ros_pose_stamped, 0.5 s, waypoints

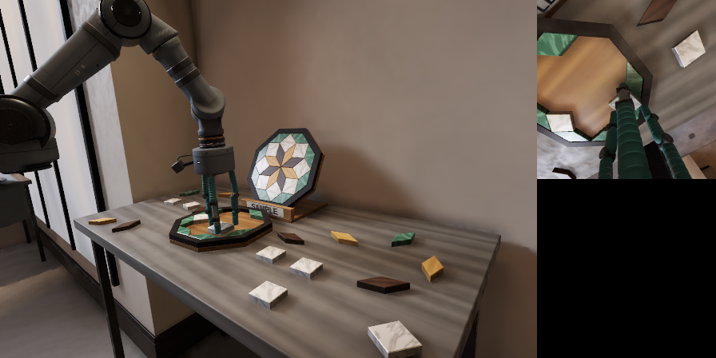R 514 -226 52, 1 -1 -100, 13 -99 1, 58. Base. Camera 76 -834 317, 70 68 -21, 69 -72 -6
pose: {position: {x: 0.5137, y: -0.2256, z: 0.0519}, orientation: {x: 0.998, y: 0.065, z: 0.005, w: 0.003}}
gripper: {position: 0.0581}
base: {forward: 0.0000, left: 0.0000, turn_left: 0.000}

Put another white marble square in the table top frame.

pose: {position: {x: 0.5137, y: -0.2272, z: 0.0427}, orientation: {x: 0.998, y: 0.064, z: 0.005, w: 0.003}}
gripper: {position: 0.0545}
